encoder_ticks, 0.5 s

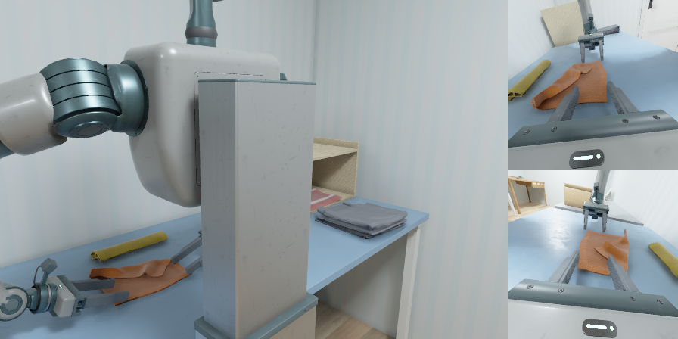R joints 60 51 -135 108 43 31 168, 317 -110 30, 3 95 -31, 100 -2 4, 70. L joints 61 49 -137 108 47 31 165, 318 102 30, 3 -95 -31, -100 -2 -4, 70. Torso joints 831. Base. Camera -556 467 563, 68 -70 -22, -71 -70 1
2731,2628,507,3276,2537,2400,3962,70,2741,2610,490,3279,2579,2404,3929,70,831,0,0,2048

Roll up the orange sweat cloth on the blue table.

2717,2620,510,3261,2537,2407,3958,71,2725,2602,494,3262,2580,2412,3924,70,831,0,0,2048
